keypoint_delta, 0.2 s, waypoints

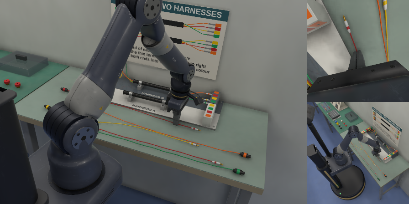R 128 679 891, 0 100 0, -42 0 -91, 1. Base. Camera 691, 3 55 83, 100 -6 0

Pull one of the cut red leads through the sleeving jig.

R496496501504499494508499502
